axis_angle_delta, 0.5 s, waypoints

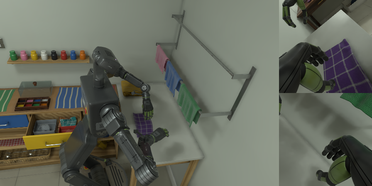R 396 -192 311, 54 20 -82, 77 28 57, 39, tips 15 20 124, 21 74 125, 4 74 125, -13 75 121, -27 76 109. L 395 68 263, -1 -7 -100, 16 98 -7, 50, tips 15 -15 124, 21 -79 126, 4 -79 125, -13 -80 122, -28 -82 109. Base. Camera -199 -962 1383, 36 71 -60, 92 -39 10

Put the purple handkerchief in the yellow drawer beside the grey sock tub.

right position: 0.4 -0.5 0.0; rotation: -0.76 -0.53 0.37 0.1; gripper: 3.9; thumb: 0.0 0.0 0.0; index: 0.0 0.0 0.0; middle: 0.0 0.0 0.0; ring: 0.0 0.0 0.0; little: 0.0 0.0 0.0
left position: 0.3 -0.8 -0.5; rotation: 0.92 -0.26 -0.30 1.7; gripper: 5.0; thumb: 0.0 0.0 0.0; index: 0.0 0.0 0.0; middle: 0.0 0.0 0.0; ring: 0.0 0.0 0.0; little: 0.0 0.0 0.0
base: 0.0 0.0 0.0
